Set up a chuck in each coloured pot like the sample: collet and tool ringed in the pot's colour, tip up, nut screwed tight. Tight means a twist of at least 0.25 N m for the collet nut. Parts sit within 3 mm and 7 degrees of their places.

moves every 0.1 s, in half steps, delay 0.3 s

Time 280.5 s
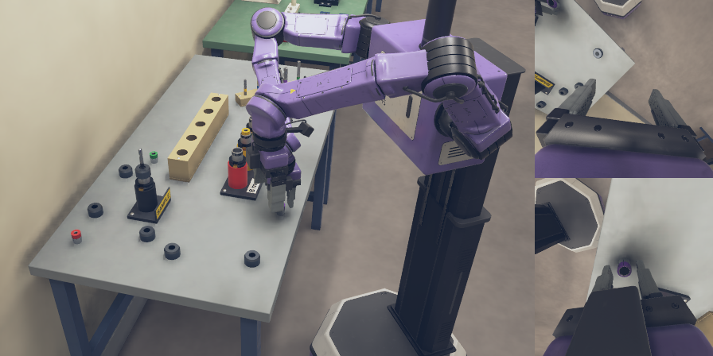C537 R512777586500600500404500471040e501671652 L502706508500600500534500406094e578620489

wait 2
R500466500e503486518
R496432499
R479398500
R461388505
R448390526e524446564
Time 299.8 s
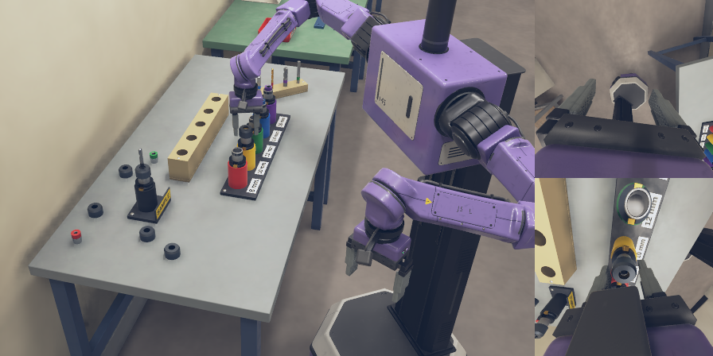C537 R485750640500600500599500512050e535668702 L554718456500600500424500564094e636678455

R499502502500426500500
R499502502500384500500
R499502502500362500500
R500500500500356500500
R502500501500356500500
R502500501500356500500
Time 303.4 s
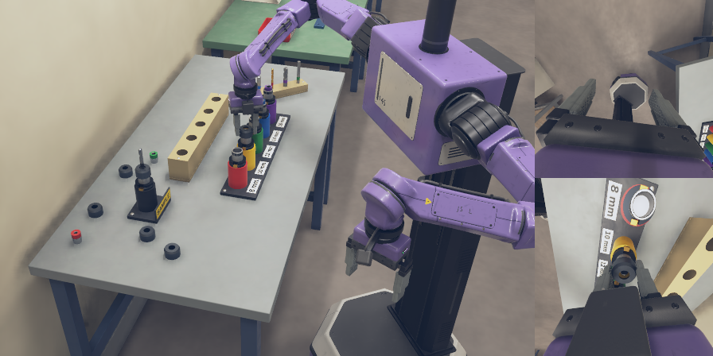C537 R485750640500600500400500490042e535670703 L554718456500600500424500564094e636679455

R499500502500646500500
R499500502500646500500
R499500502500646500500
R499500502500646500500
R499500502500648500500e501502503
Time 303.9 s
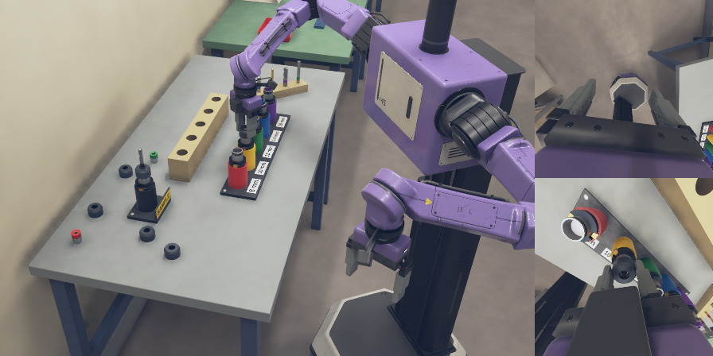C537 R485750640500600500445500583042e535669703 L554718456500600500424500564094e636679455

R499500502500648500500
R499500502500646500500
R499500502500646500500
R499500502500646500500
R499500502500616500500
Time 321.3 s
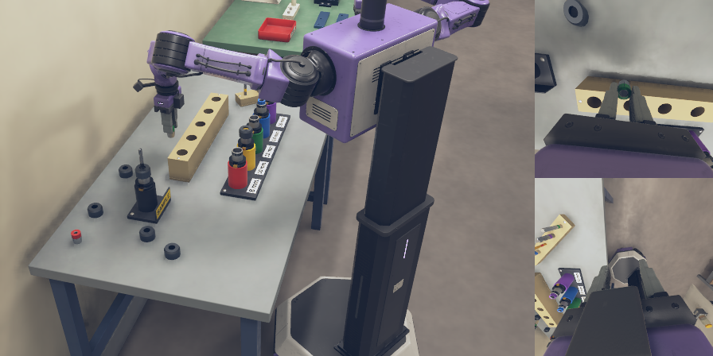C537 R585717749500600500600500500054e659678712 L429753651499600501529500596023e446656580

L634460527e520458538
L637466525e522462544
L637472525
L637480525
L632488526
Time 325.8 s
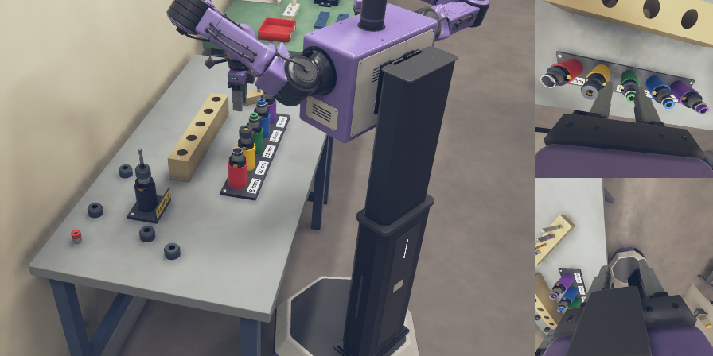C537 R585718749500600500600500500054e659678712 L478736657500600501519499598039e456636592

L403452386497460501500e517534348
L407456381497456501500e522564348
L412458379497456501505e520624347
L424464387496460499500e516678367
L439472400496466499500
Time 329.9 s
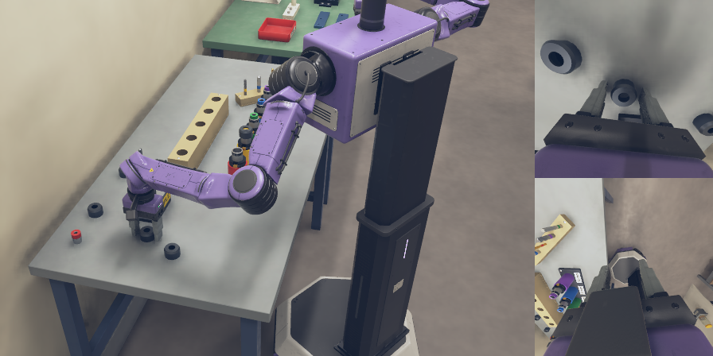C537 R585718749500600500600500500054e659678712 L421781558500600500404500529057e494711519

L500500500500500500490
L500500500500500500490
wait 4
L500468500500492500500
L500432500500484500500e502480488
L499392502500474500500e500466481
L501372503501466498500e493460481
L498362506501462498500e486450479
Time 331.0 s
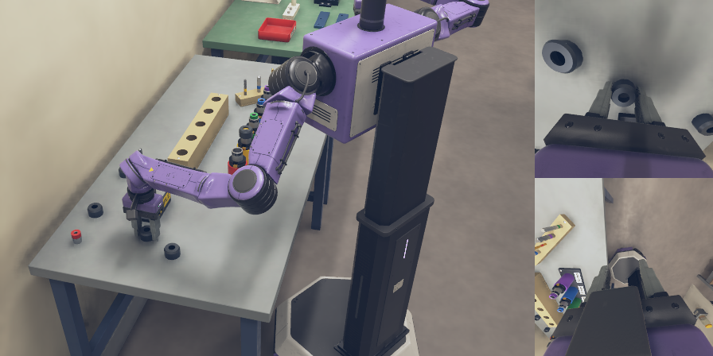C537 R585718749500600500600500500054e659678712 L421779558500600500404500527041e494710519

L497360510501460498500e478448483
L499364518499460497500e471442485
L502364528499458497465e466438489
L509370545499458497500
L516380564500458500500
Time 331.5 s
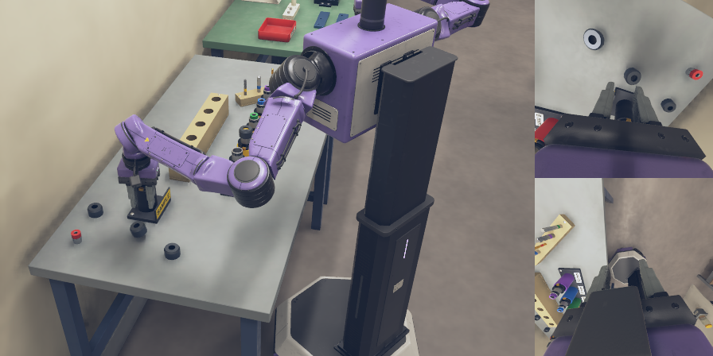C537 R585718749500600500600500500054e659678712 L421752559499600501400499502031e493702515

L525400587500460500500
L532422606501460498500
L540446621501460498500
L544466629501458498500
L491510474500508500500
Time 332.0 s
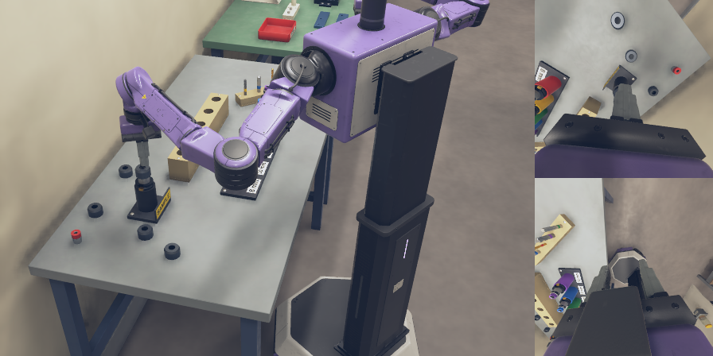C537 R585718749500600500600500500054e659678712 L424727571499600500404499472000e485688514

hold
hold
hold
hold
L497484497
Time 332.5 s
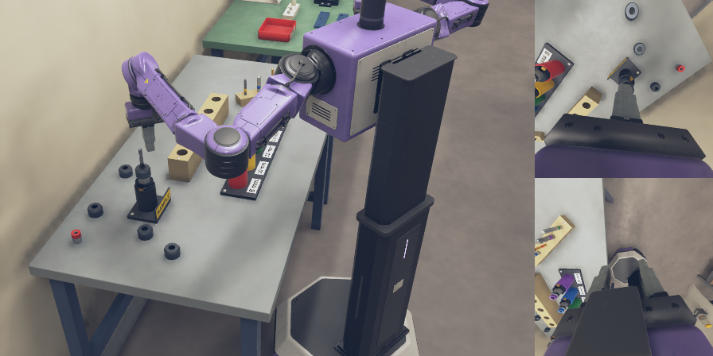C537 R585718749500600499600500500054e659678712 L425724576500600500406500466000e480683515

L495474484500500500540
L491486455500500500540
L486512435500500500540
L487534440498500499540e528528492
L491538462
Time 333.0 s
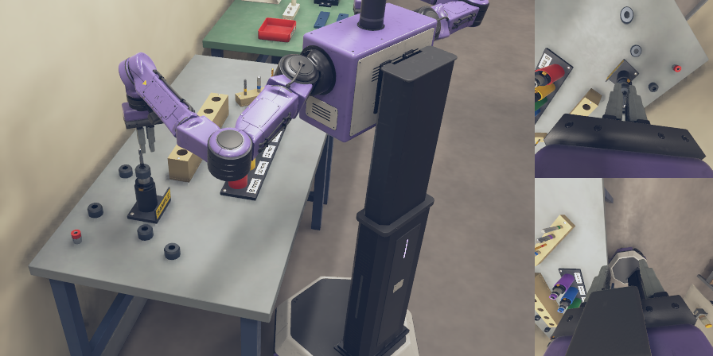C537 R585718749500600500600500500054e659678712 L425721574499600500406499467027e482684514

L496528486
L499516496500500500500
hold
hold
hold
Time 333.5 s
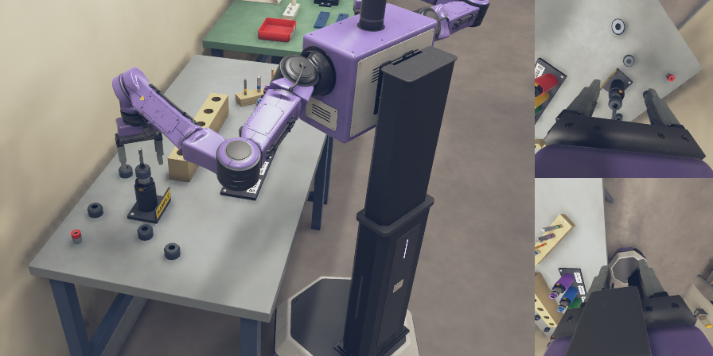C537 R585718749500600500600500500054e659678712 L422727565500600499406500467080e486688513

hold
hold
L497510497
L494524494
L491562489
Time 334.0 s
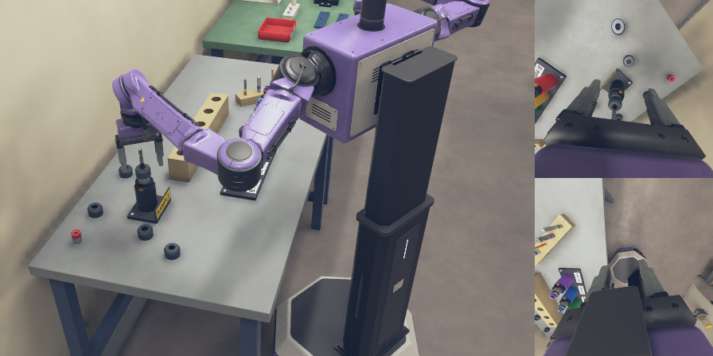C537 R585717749500600500600500500054e659678712 L423728564500600500406500467080e487689513

L490596486500500500488
L490624486e515542507
L490634486500500500484e514546510
L491636489e511544512
L493632489e507538513
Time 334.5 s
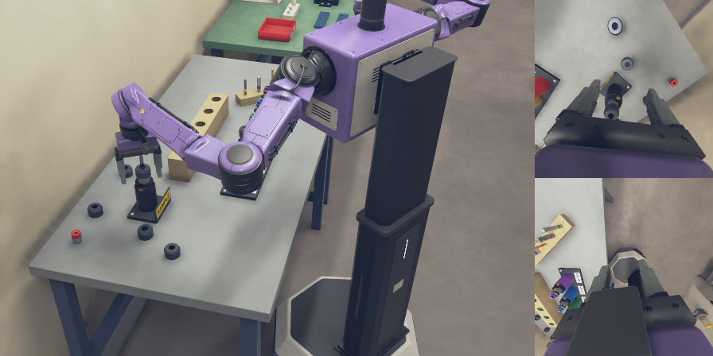C537 R585717749500600500600500500054e659678712 L421739563500600500406500467068e488691513

L495612494e505532512
L499586497
L500550500
L500526500
hold
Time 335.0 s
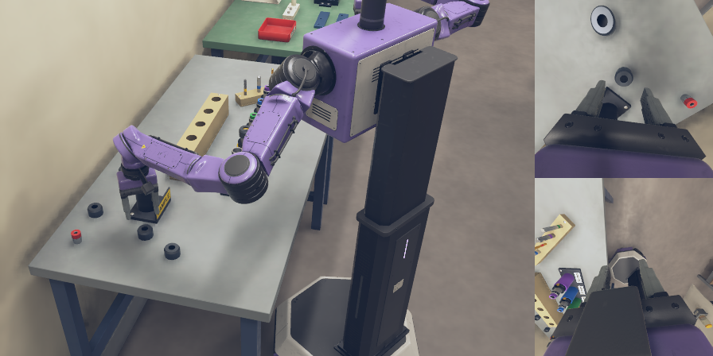C537 R585717749500600500600500500054e659678712 L419766561501600499406501467064e489699516

hold
hold
L501524498499500502497
L503548499499500502493e500514506
L503560499e500518508
L500550500e500518508
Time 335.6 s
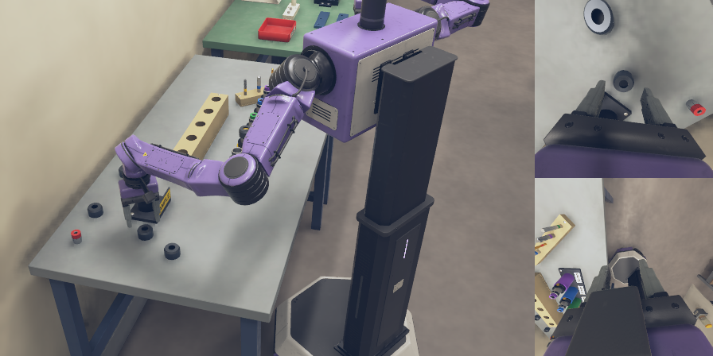C537 R585718749500600500600500500054e659678712 L419771560500600500406500467064e489701516

L501532498
L500518500
hold
hold
hold
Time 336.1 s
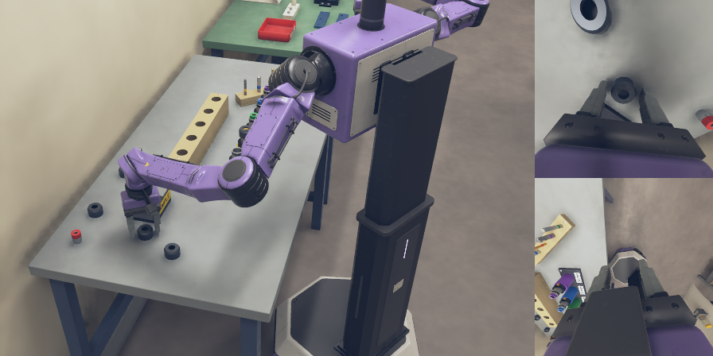C537 R585717749500600500600500500054e659678712 L419780560500600499406499467057e489704518

L500500500500500500460
L500500500500500500460
L500500500500500500460
L500500500500500500490
L500500500500500500490
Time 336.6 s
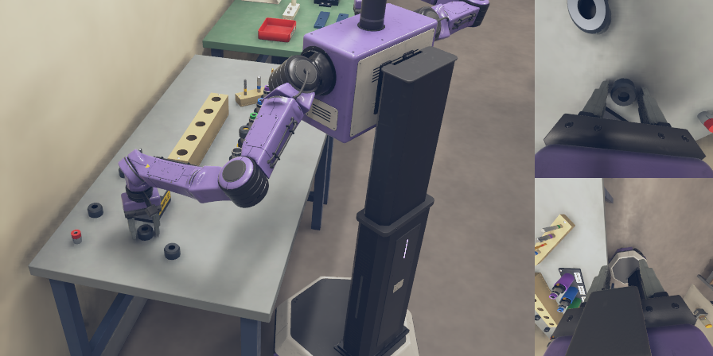C537 R585717749500600500600500500054e659678712 L419781560499600499406499467041e489704518

L500500500500500500490
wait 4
L500468500500494500500
L500434500500488500500e505482489
L501394504500482500500e507472483
L503376509501476498500e503468484
L505366518501472498500e494462486
L506364527501470498500e485458489
L513368540501472498500e479458494
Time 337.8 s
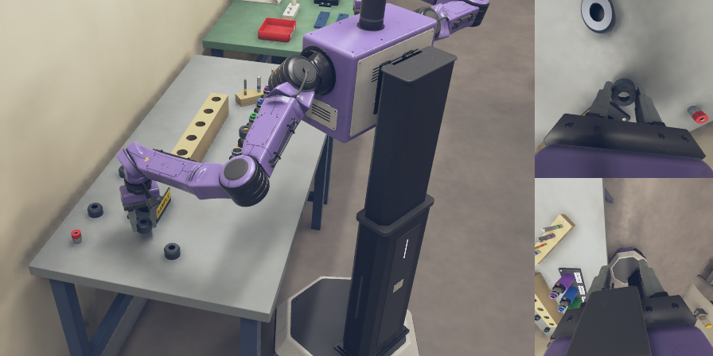C537 R585717749500600500600500500054e659678712 L419773560499600500408499462041e490702516

L520374552501472498500
L526382566501472498500
L530392578498470499500
L536406593498470499500
L539418604500470500500
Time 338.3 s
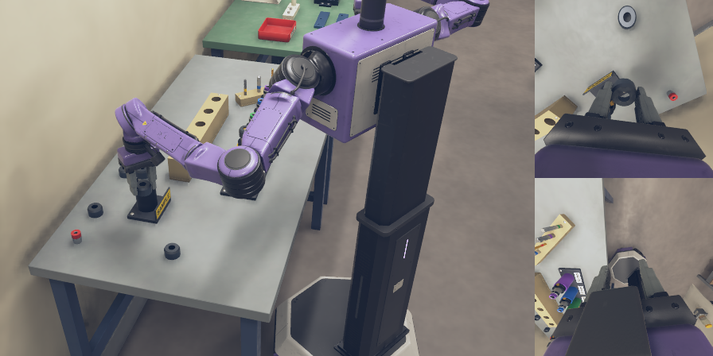C537 R585717749500600500600500500054e659678712 L421745566499600500417500444041e487694514

L545432612501470498500
L548442617503470499500
L553454621501470498500
L557464622503470499500
L560474623502472501500
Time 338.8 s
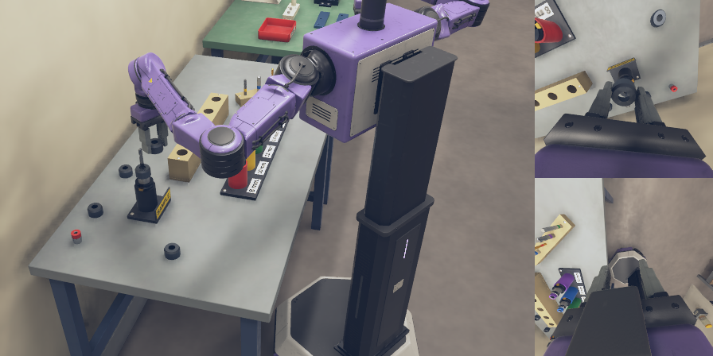C537 R585718749500600500600500500054e659678712 L429725586499600499432499427041e476682517

L565480623502472501500
L570488620500472500500
L575494617501470498500
L580500615503470499500
L583504611503470499500
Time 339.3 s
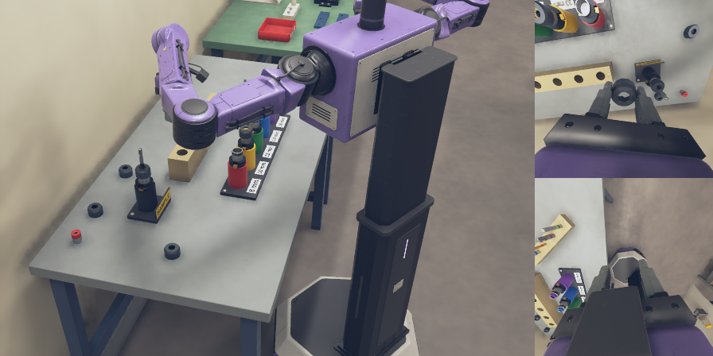C537 R585717749500600500600500500054e659678712 L441717611499600499449499414041e461673531

L588508609502470501500
L592514604502470501500
L595520600502470501500e476466620
L596526595503470499500e485474623
L598536591503470499500e493482625
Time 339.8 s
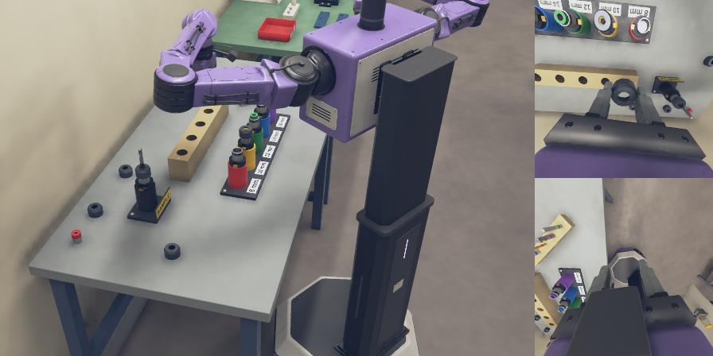C537 R585717749500600500600500500054e659678712 L457718635500600499469499405041e449663552

L597546584503470499500e501488626
L595560573502470501500e507498619
L589572559502472501500e511508606
L569574536502476501500e509522578
L543566515503482499500e505524545
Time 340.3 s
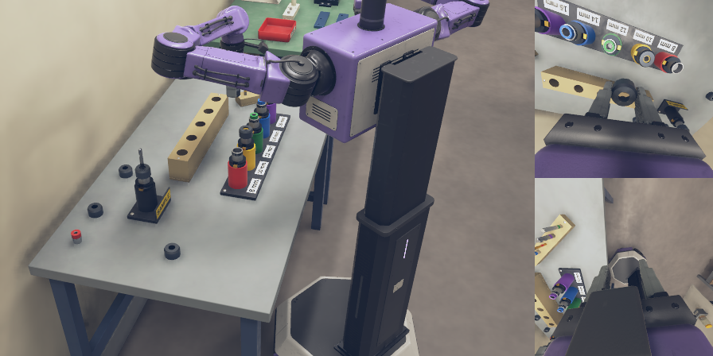C537 R585717749500600500600500500054e659678712 L478724655500600499490499400041e446657579

L520544502
L507522498503494499500
hold
L500500500
hold
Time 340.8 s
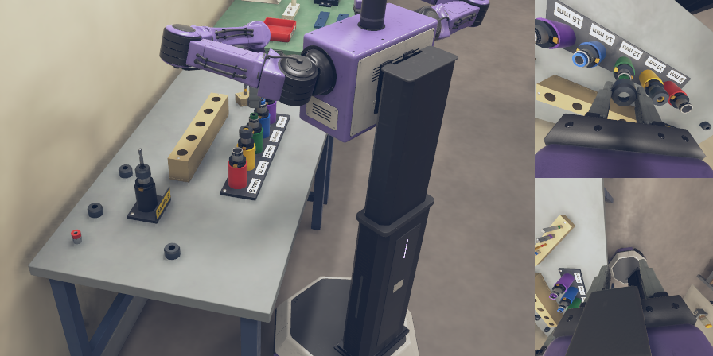C537 R585718749500600500600500500054e659678712 L491738663500600499506499400041e448660595

hold
hold
hold
L498520499
L496538499
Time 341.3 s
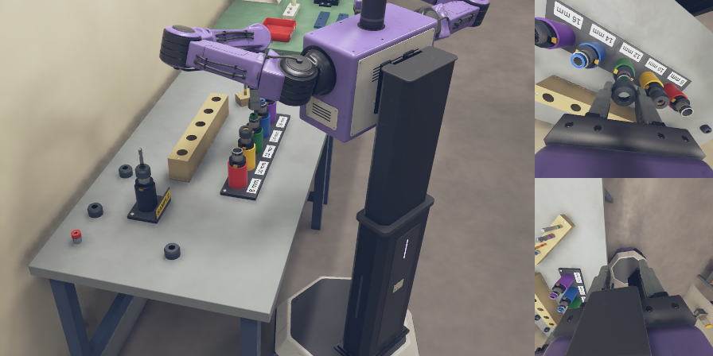C537 R585718749500600500600500500054e659678712 L491739663500600500507500400041e448660595

L496550499
L498544499e498528506
L498538499
L501532498
L500522500
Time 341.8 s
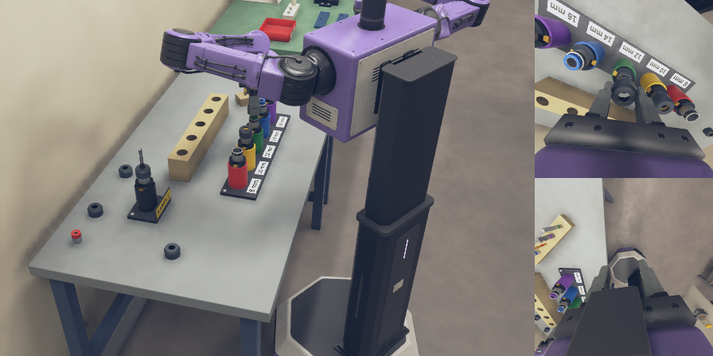C537 R585718749500600500600500500054e659678712 L491745663500600500507500400041e447662596

L500510500
hold
hold
L500504500500550500500e499514497
L499504502500598500500
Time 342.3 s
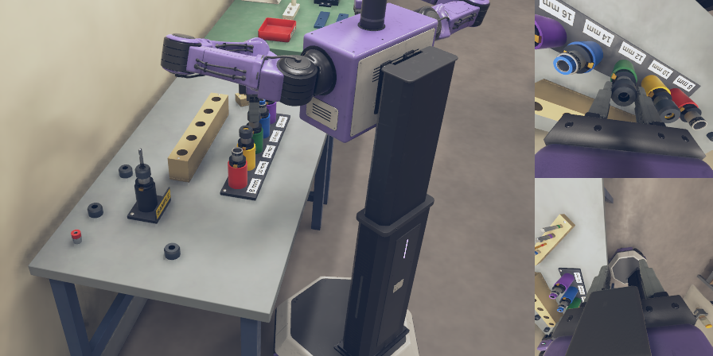C537 R585717749500600500600500500054e659678712 L491749663500600500507500400041e447666597

L499504502500638500500e496530492
L499504502500648500500
L500504500500650500500e496534492
L500504500500652500500
L502504501500652500500e499536491
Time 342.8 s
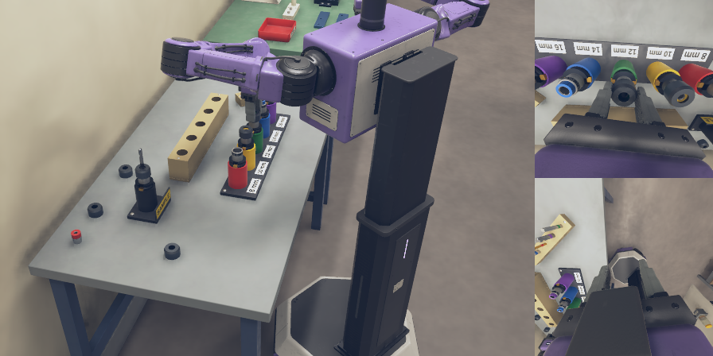C537 R585717749500600500600500500054e659678712 L491749663500600500455500411041e447668597

L502504501500652500500
L502504501500650500500e500532494
L500504500500650500500
L500504500498652499500e500530494
L500504500498652499500
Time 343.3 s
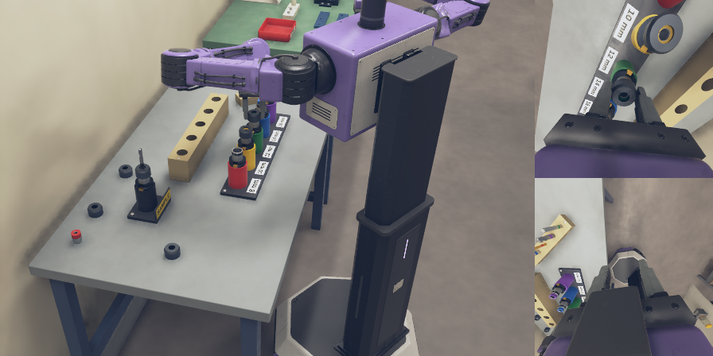C537 R585717749500600500600500500054e659677712 L491750663500600500400500501041e446674595

L500504500500652500500e502530494
L500504500500650500500
L500504500500650500500e502532492
L500504500500650500500
L500504500500652500500e502528492
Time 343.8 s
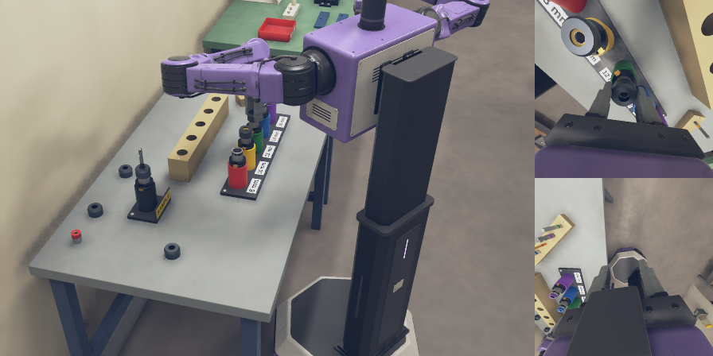C537 R585717749500600500600500500054e659678712 L491750663500600500456500590041e446679594

L500504500500652500500e504526495
L500504500500652500500
L500504500498652499500e504528495
L500504500498652499500
L500504500500652500500e506532494
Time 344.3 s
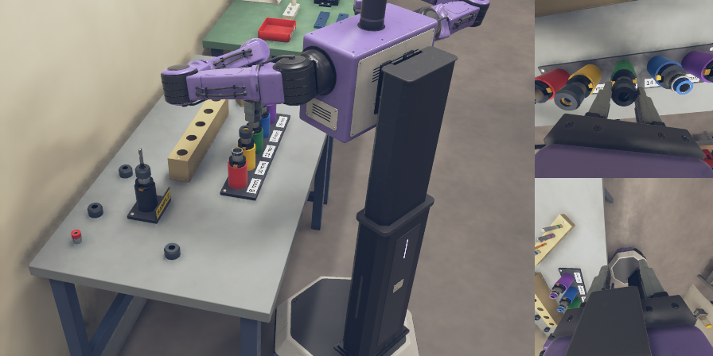C537 R585717749500600500600500500054e659678712 L491750663500600500561500579041e447684592

L500504500500650500500
L500504500500650500500e508530496
L500504500500650500500
L500504500500644500500e508528496
L500504500500602500500
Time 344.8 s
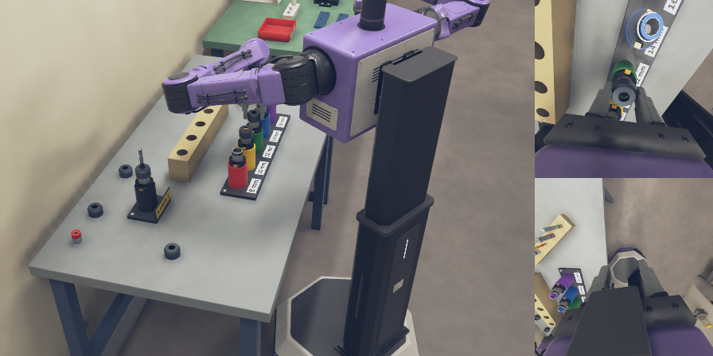C537 R585717749500600500600500500054e659678712 L491750663500600500598500481041e448689591

L500504500500556500500
hold
hold
hold
L500500500
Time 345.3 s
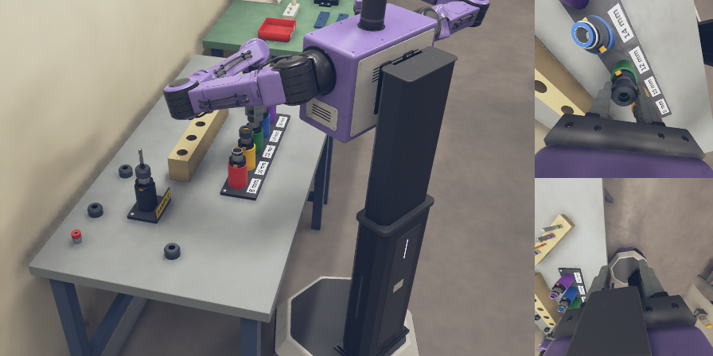C537 R585717749500600500600500500054e659678712 L491750663500600500557500418041e449693590

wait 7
L500500500500500500514
L500500500500500500509
hold
hold
hold
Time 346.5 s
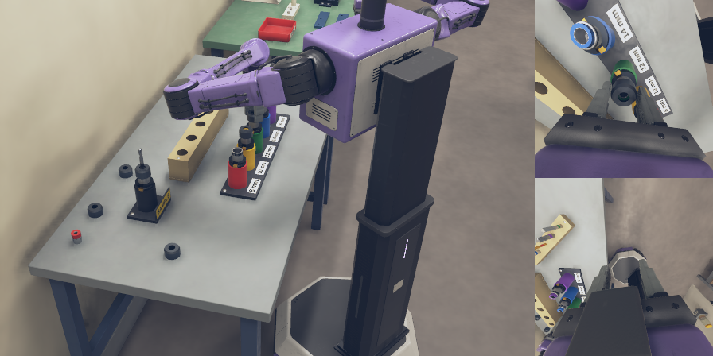C537 R585717749500600500600500500054e659678712 L491750663500600500556500417056e449693590

L500502500500470500500
L500504500500426500500e497488503
L500504500500384500500e496484505
L500502500500364500500
L500500500500360500500e496482505
L500498500500358500500
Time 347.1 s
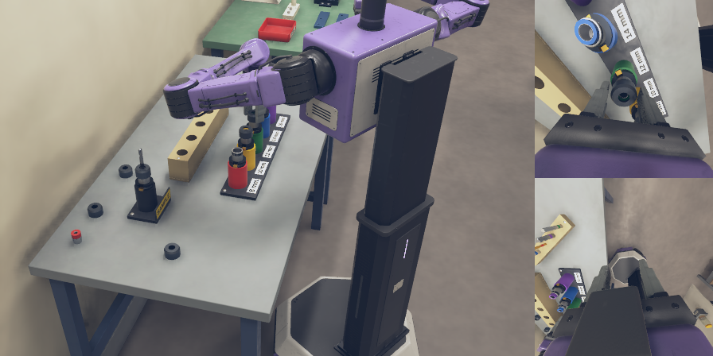C537 R585717749500600500600500500054e659678712 L491750663500600500568500427050e448693591

L500498500500358500500e497482503
L500498500500358500500
L500500500500358500500e497482503
L500500500499358502500
L500500500499358502500e498480508
